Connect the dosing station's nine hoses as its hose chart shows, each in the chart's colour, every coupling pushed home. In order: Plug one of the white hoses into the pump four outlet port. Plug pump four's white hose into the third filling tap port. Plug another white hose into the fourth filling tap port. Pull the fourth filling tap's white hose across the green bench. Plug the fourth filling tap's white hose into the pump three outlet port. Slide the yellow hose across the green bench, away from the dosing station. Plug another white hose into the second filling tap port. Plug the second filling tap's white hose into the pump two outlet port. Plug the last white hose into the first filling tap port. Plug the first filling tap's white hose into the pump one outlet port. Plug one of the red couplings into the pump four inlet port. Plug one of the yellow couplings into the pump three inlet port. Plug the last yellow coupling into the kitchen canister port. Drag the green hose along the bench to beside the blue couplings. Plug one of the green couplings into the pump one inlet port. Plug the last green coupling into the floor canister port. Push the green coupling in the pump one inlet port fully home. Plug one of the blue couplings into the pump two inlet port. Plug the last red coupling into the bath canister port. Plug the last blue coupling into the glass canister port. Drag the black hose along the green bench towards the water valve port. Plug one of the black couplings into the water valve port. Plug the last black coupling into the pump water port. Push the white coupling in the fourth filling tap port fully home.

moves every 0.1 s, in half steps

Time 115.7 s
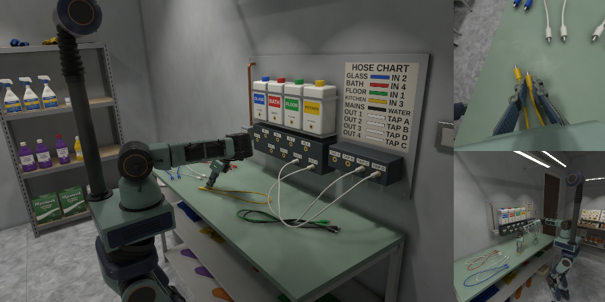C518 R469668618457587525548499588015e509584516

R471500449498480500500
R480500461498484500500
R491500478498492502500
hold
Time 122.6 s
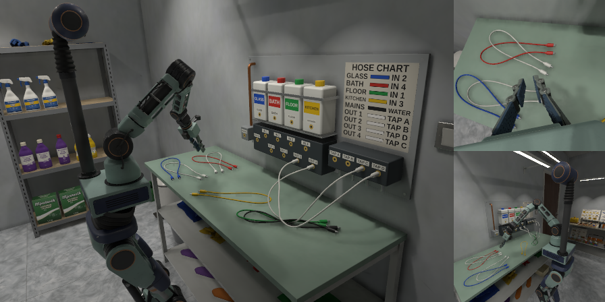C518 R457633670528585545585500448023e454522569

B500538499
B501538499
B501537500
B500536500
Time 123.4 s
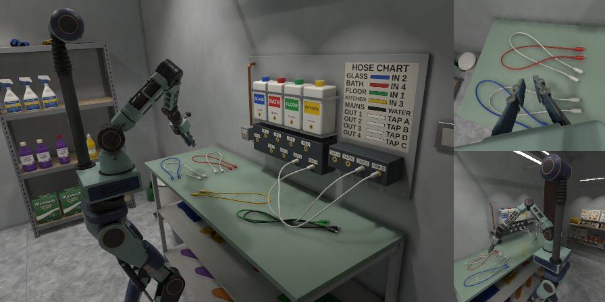C518 R441633696528585545585500448023e439522595

B501526499
B501524500
B500521500
B500519500
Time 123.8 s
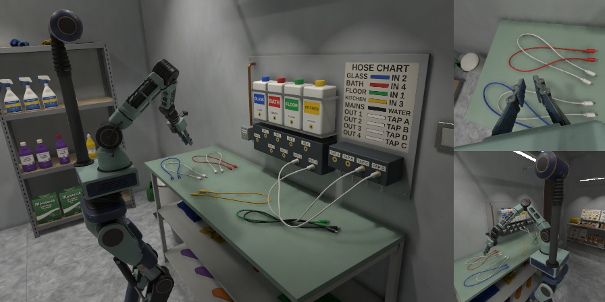C518 R436633705528585545585500447023e433522604

B500516500
B500513500
B500510500
B500507500
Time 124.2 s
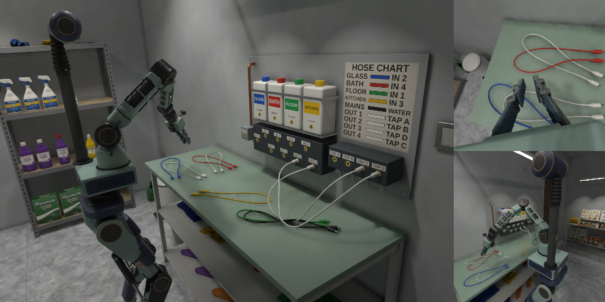C518 R433633710528585545585500447023e430522610

B500504500
hold
hold
R510502496500512500500
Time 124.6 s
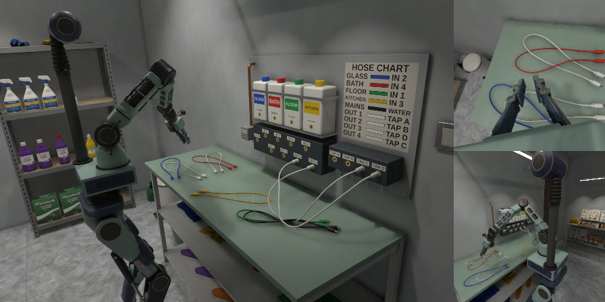C518 R432633711528585545585500447023e430522610

R520504493502524500500
R524506491502530498500
R527506487500534498500
R527506487500536500500
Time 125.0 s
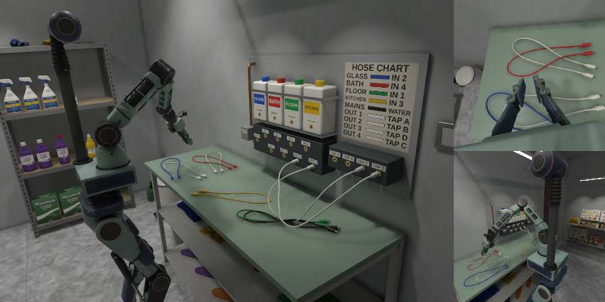C518 R437634709537584539572500430023e428522614

R527508485500536500500
R527508485500536498500e499512520
R525510483500536498500
R525510483500536500500
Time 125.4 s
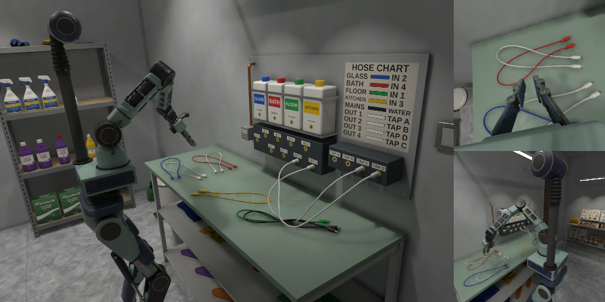C518 R443636706547584527550500413023e427524618

R527508485500536500500
R525510483500536500500
R525510483500536498500
R525508483500536498500
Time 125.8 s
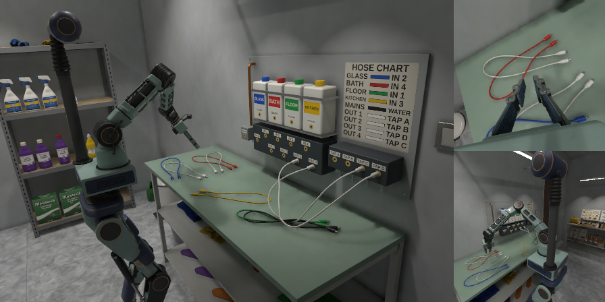C518 R449637702553584514525500403023e427527623

R525508481500536498500e503522520
R523510481500536500500
R523512481498536500500
R523510483498536498500
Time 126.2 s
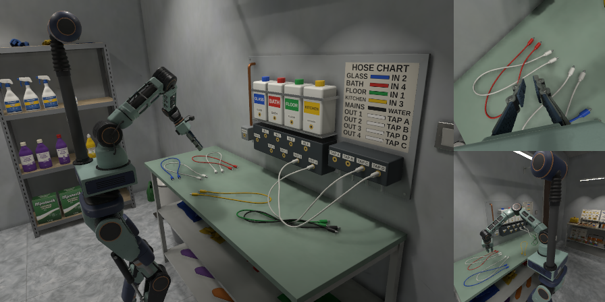C518 R454640698555584498497500400023e427532627

R523510481500536498500
R523510481500536498500
R523510481500536500500
R523510481500536500500e509528514
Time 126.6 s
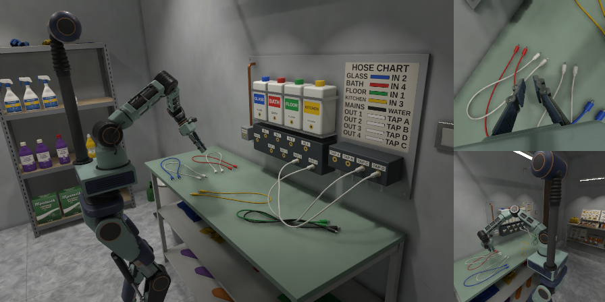C518 R459641694553583485473500404023e427536631

R523512479500536498500e511530513
R523512481500536498500
R521512481498534500500
R521512481498534500500
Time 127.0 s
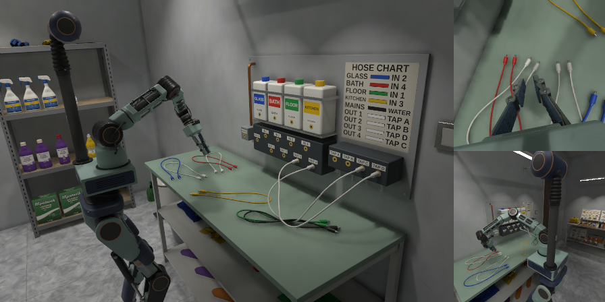C518 R464644689547583469445500416023e429543634

R521512481500536498500
R521514481500536498500
R519514481500536500500
R519514481498536500500e508540510
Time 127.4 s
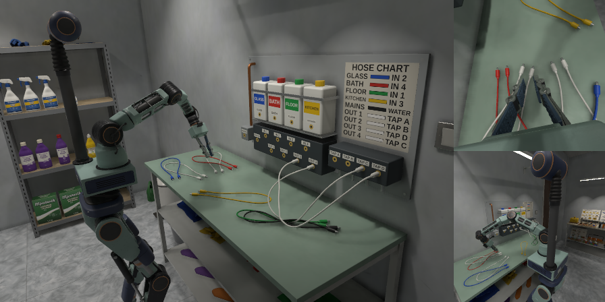C518 R468647685538583458426500432023e430550637

R519514481498536500500e508542510
R519516481500536498500e510542507
R519518481500534498500e506540510
R517518483498532500500e502542508
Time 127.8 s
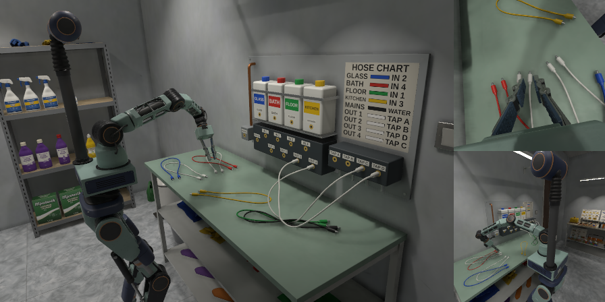C518 R473650681524582448409500458023e432559639

R513518487498528500500
R511524487500518500500
R509526490500508498500
R506518494
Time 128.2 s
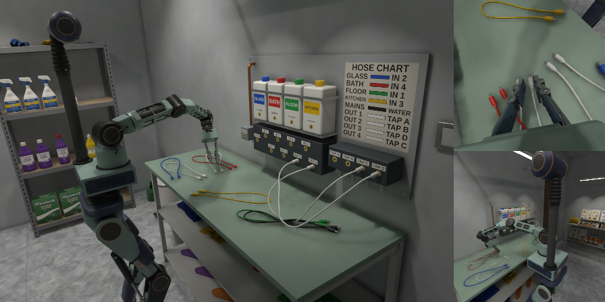C518 R476655678516582445404500472023e433567641

R500506500500500500500
R500500502
hold
R500500500
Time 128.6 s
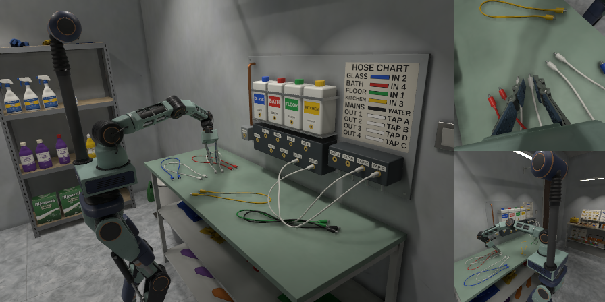C518 R476656678516582445404500472023e433567641

R500502498
R502516494500502500500
R503530488500504498500
R503536490500504498500
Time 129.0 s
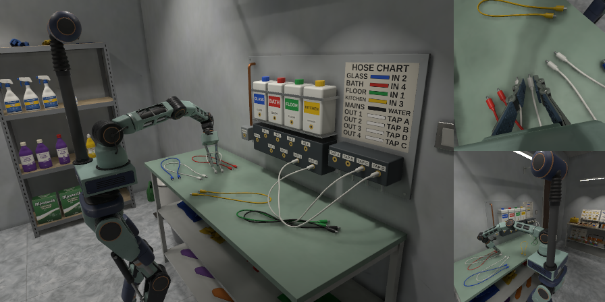C518 R476659676515582445404500474023e433569641

R502534494
R502528498
R500522500
R500512500
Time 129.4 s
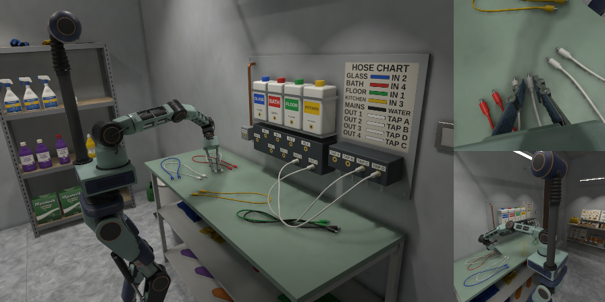C518 R476666676515582444403500474023e433573641

hold
hold
R500498500500500500492
hold
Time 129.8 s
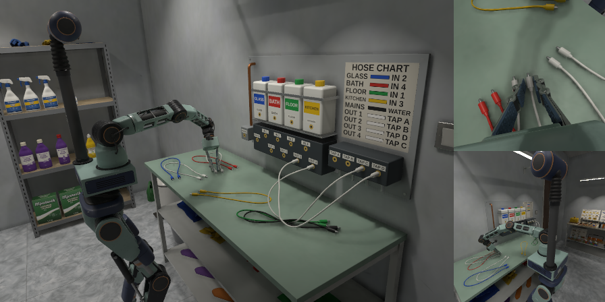C518 R476666676515582444403501474018e433573641

hold
hold
R500502500
R500514500
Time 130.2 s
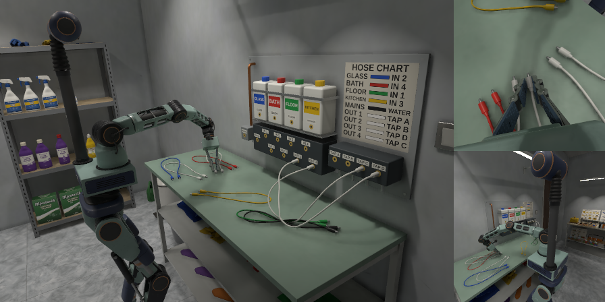C518 R476666676515582444403501474016e433573641

R500526500
R500524500
hold
R500516498502500502492
